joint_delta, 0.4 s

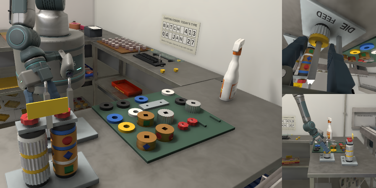R joints 49 47 112 105 26 -136, 510 -386 87, 60 -5 -80, 19 98 8, 60. Torso joints 249. Camera 1083 -844 477, -48 78 -41, 83 55 7

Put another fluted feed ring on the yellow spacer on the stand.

R529405612474522472500
